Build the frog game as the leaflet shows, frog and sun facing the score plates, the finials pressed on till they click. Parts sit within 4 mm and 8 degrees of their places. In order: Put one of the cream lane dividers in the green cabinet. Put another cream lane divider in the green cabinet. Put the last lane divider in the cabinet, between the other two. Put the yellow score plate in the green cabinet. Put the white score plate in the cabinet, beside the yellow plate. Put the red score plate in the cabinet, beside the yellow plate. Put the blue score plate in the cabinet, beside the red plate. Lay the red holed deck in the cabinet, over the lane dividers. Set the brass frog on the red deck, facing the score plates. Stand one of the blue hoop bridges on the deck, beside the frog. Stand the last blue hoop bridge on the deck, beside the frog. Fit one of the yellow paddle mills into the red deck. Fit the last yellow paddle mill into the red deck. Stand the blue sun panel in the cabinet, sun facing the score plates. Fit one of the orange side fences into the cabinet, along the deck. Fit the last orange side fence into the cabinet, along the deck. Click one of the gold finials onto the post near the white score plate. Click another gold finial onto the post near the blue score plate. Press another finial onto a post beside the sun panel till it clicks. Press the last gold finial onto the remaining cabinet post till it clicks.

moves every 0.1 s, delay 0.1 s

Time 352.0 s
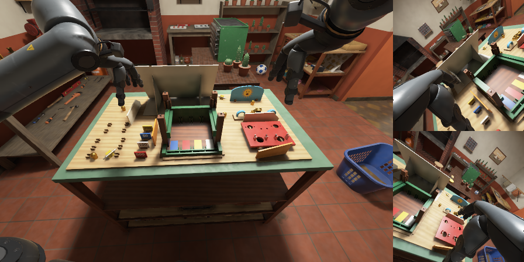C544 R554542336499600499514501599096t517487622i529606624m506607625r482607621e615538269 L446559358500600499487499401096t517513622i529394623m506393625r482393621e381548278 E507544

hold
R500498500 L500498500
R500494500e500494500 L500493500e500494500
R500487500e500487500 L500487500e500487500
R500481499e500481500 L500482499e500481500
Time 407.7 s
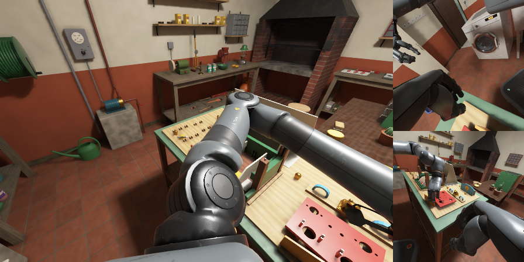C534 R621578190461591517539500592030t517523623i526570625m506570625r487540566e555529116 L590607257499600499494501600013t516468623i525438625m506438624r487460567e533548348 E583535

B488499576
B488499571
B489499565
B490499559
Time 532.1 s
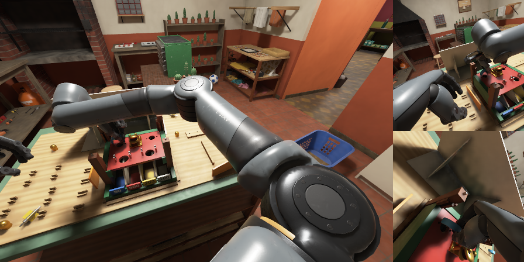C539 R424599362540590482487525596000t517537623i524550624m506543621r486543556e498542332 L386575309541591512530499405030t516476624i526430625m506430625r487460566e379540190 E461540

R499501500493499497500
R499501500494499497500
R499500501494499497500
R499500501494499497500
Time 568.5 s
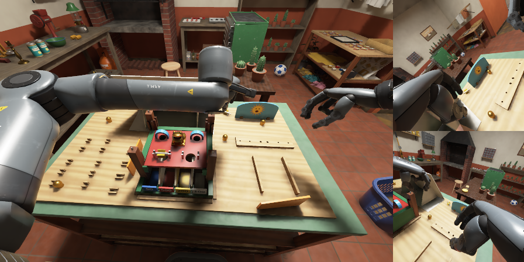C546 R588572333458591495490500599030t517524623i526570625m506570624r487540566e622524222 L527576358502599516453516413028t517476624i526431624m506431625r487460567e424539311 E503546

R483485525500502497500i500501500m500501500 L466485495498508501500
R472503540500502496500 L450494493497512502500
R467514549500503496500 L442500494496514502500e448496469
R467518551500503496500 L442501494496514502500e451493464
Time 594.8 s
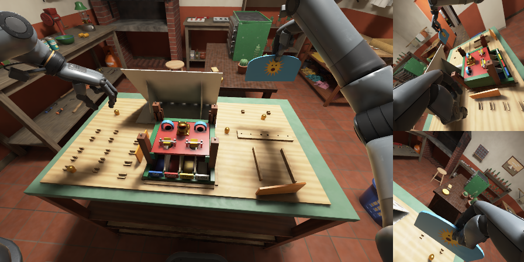C546 R579553401500600500507500600000t517538623i524554625m506554624r486543557e592546298 L422572351499600500410499457030t517477624i526430624m506430625r487460567e377528258 E503546

R492492493
R482486486
R469489475
R458496466500500501500
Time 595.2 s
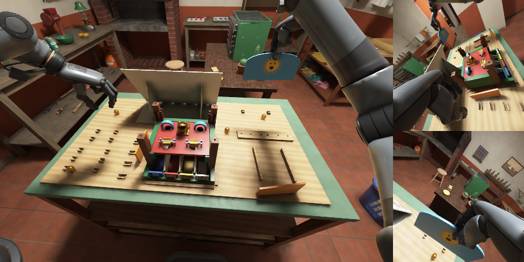C546 R571549395500600500507500600000t517538623i524554625m506554624r486543557e593547296 L422572351499600500410499457030t517477624i526430624m506430625r487460567e377528258 E503546

R454500462500501502500
R453500462
R452500464500500501500
R449500467500500501500
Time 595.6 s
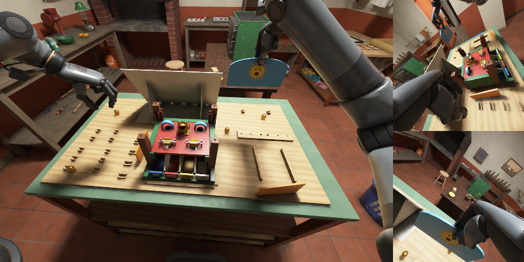C546 R553549381498600501508499600000t517538623i524554625m506554624r486543557e596552295 L422572351499600500410499457030t517477624i526430624m506430625r487460567e377528258 E503546

R446500473500500502500e486501509
R443500478e480499512
R441500485500500501500e473496515
R440500491500501501500
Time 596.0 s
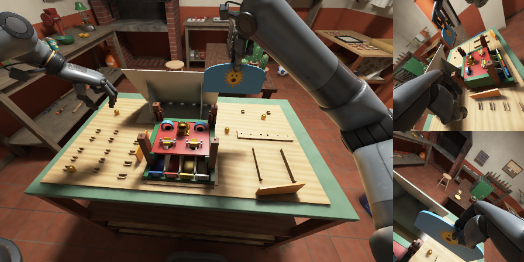C546 R526549370497600502508498600000t517538623i524554625m506554624r486543557e587553300 L422572351499600500410499457030t517477624i526430624m506430625r487460567e377528258 E503546

R440500496500501502500
R440500499
R441501501501500502500
R446505501
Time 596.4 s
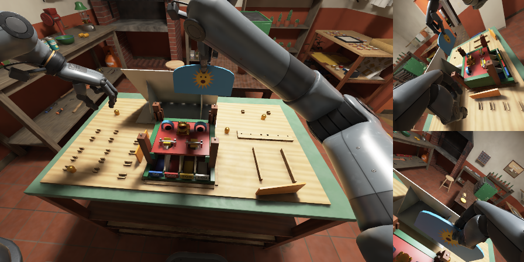C546 R500549369495600503509498600000t517538623i524554625m506554624r486543557e569549307 L422572351499600500410499457030t517477624i526430624m506430625r487460567e377528258 E503546

R463517501
R484525500
R498519500500500501500
R501507500
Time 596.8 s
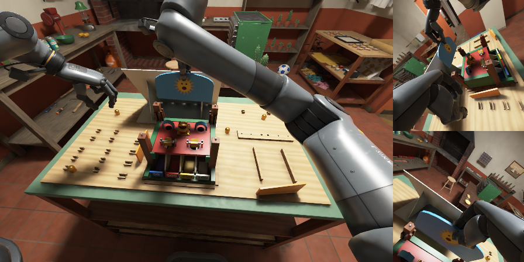C546 R490557370494600503509497600000t517538623i524554625m506554624r486543557e563552307 L422572351499600500410499457030t517477624i526430624m506430625r487460567e377528258 E503546

Rt507534482i498476487m500485492
hold
hold
hold
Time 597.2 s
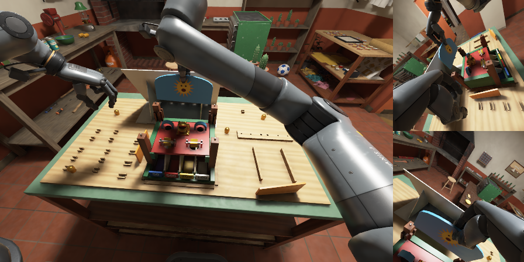C546 R490557370494600503509497600000t517538623i524553625m506554624r486543557e563553308 L422572351499600500410499457030t517477624i526430624m506430625r487460567e377528258 E503546

hold
hold
hold
R501503499502500499500
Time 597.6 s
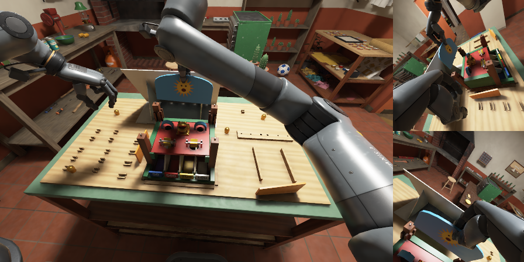C546 R490557370494600503509497600000t517538623i524553625m506554624r486543557e563553308 L422572351499600500410499457030t517477624i526430624m506430625r487460567e377528258 E503546

R501507499503500499500e507501499
R501506499e505502499
R501502499e501501500
R500504499
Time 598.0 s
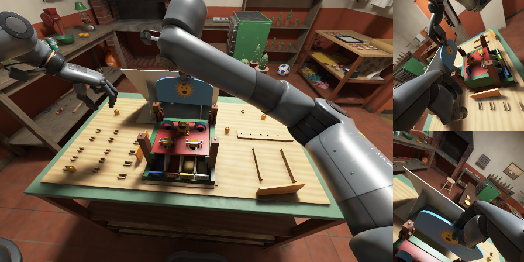C546 R490559370495600506509495599000t517538623i524553625m506554624r486543557e565553307 L422572351499600500410499457030t517477624i526430624m506430625r487460567e377528258 E503546

R500507500
R501507500
R503505500
R501505500500500499500
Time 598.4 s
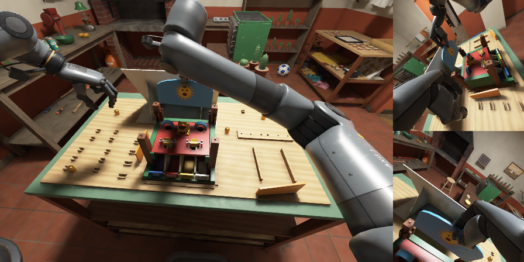C546 R491562370495600506509495599000t517538623i524553625m506554624r486543557e566555307 L422572351499600500410499457030t517477624i526430624m506430625r487460567e377528258 E503546

R499506500500500498500
R496509500500500497500
R496512500500500496500
R497512500
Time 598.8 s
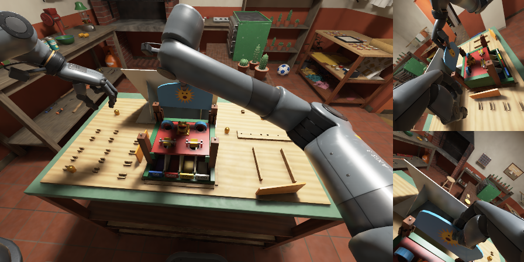C546 R490566370499600506509494599000t517538623i524553625m506554624r486543557e565556307 L422572351499600500410499457030t517477624i526430624m506430625r487460567e377528258 E503546

R499512500500500499500
R500515500
R500519500
R500522500
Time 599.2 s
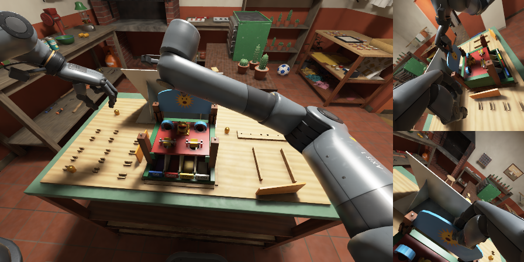C546 R489573370500600506509494599000t517538623i524553625m506554624r486543557e565559306 L422572351499600500410499457030t517477624i526430624m506430625r487460567e377528258 E503546

R500522500
R500518500
R500512499
R500506499
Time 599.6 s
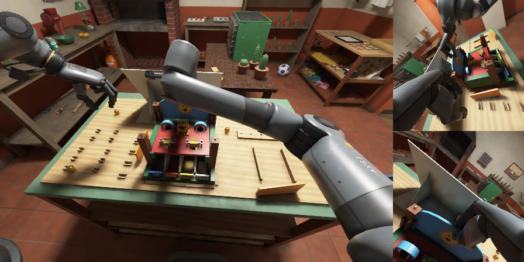C546 R489580370500600506509494599000t517538623i524553625m506554624r486543557e566563306 L422572351499600500410499457030t517477624i526430624m506430625r487460567e377528258 E503546

hold
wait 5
R500501500t503518493i499487495m500492496 Lt500496500i500504500m500504500
Rt501500500i500499500m500499500
Rt500499500i500501500m500501500 Lt500499500i500499501m500501500
